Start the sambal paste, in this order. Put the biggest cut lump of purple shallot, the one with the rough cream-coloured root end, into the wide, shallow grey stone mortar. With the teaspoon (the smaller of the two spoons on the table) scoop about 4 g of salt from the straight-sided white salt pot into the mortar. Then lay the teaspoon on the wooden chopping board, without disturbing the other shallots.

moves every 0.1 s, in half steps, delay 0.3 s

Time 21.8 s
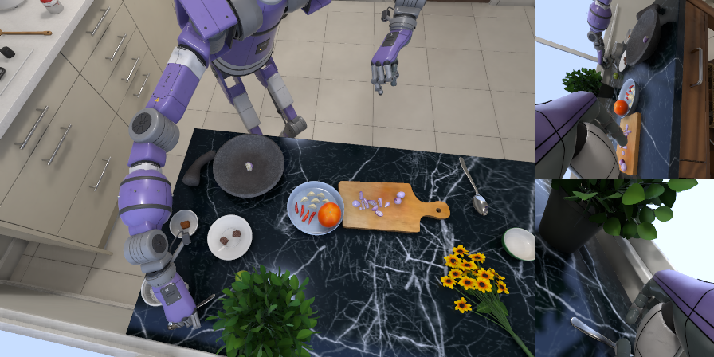C565 R439689245499597474553478418011t517529606i517565608m506544574r490540566e418639349 L575654391528583452579509561025t515481625i515426626m506456574r490460566e604624497

R500512500
R500508500
R500504500
hold
hold
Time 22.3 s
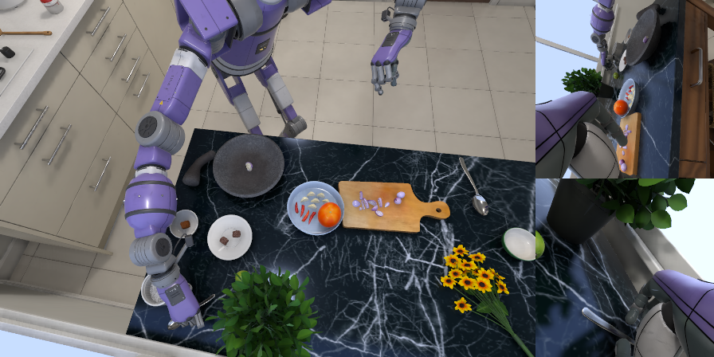C565 R439694245498597474553479418011t517529606i517565608m506543574r490540566e421642348 L575654391528583452579509561025t515481625i515426626m506456574r490460566e604624497

Rt500505500i501495500
hold
Ri501495500
Ri500495500
Rt500501500i500495500
Rt500501500i500495500
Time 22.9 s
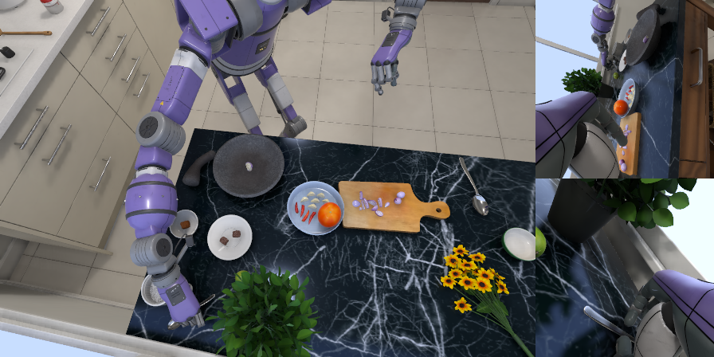C565 R439694245498597474554479418005t517532606i518561608m506543574r490540566e421642348 L575654391528583452579509561025t515481625i515426626m506456574r490460566e604624497

Rt500503500i501495500
Rt500503500i501495500
Rt500503500
Rt500499500i500499499
Rt500501499i500497498m500500499r500500499
